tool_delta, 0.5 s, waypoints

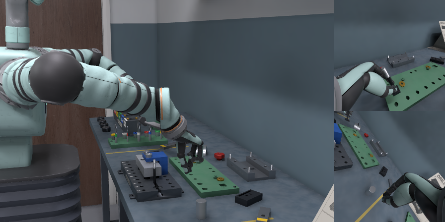R 55 346 964, 0 100 0, 86 0 51, 0, tips 12 32 105, 16 41 105, 6 37 60. L 36 397 1461, 15 75 -65, -97 0 -22, 0, tips 12 -30 104, 13 -47 105, 6 -37 56. Base. Camera 500, 0 20 98, 100 1 0

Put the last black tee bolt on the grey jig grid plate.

R501498499500500500500t500503499i500501500m500500501 L500502498500500500500t501496499i501505499m500500500 B436499502
